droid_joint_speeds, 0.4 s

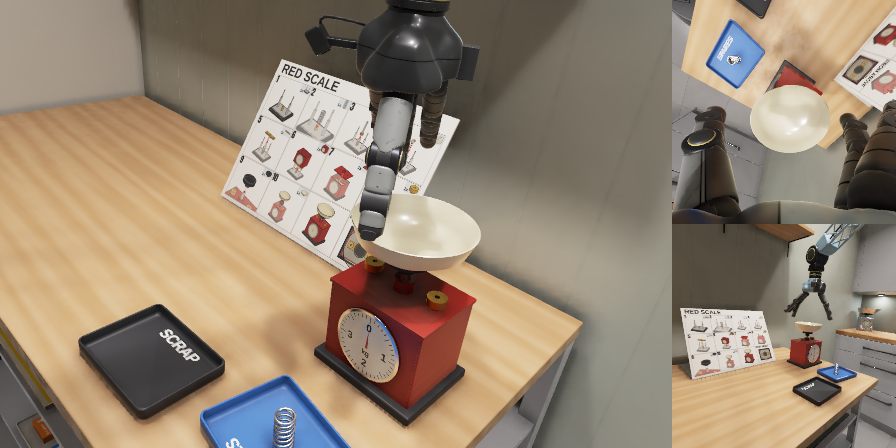R joints 45 30 8 92 -4 60 -41, 605 -435 274, -1 1 -100, 99 10 -1, 152, tips 0 -93 176, 30 125 157, 0 90 178, -30 125 157. Torso joints 516. Camera 72 -541 514, 84 25 -49, 34 -94 9

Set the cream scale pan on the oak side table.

[-0.14, 0.14, -0.26, -0.27, 0.14, 0.11, 0.95, 0.00, 0.000, 0.000, 0.000, 0.000, 0.000, 0.000, 0.000, 0.000, 0.000, 0.000, 0.000, 0.000, 0.000]
